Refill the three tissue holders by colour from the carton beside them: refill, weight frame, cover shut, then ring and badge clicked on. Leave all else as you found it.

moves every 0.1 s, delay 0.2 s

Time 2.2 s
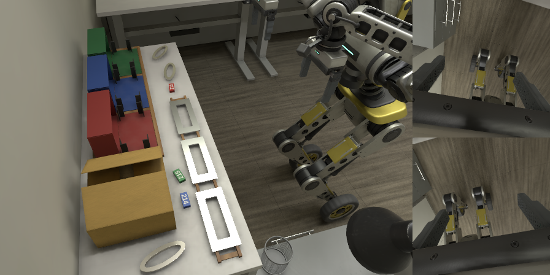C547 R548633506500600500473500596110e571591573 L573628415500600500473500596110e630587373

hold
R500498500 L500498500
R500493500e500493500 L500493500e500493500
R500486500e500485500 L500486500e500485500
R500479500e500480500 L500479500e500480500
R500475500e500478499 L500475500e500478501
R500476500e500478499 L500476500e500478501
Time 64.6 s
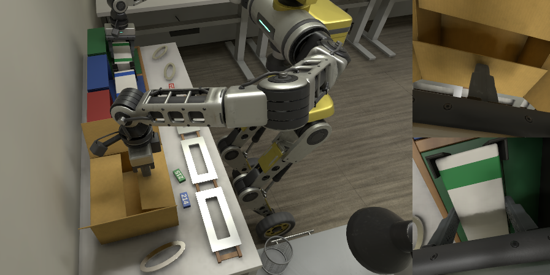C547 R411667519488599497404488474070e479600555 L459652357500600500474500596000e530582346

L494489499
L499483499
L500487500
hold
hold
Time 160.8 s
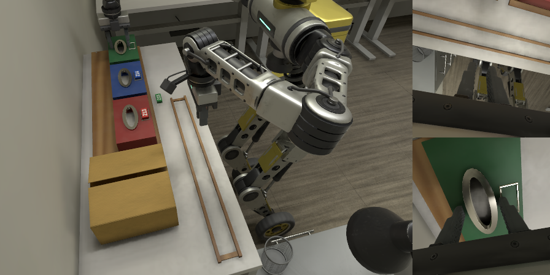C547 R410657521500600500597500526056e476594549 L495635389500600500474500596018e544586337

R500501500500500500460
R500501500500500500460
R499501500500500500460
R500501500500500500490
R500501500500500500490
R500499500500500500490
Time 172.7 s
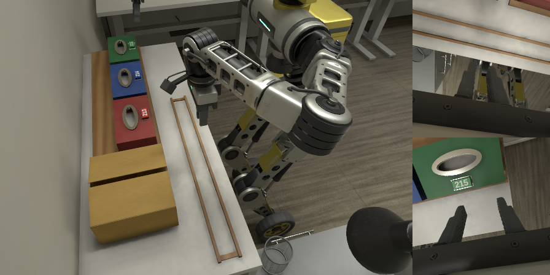C547 R428635536483598495475500597050e499591574 L495635389500600500474500596018e544587337

hold
hold
hold
hold
hold
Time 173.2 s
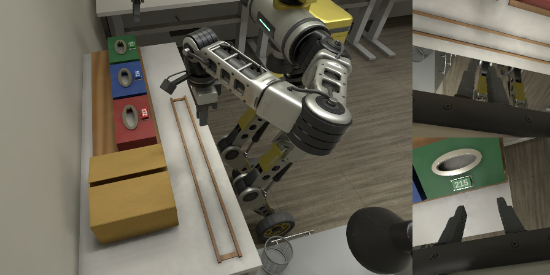C547 R428635536483598495475500597050e499591574 L495635389500600500474500596018e544587337

done
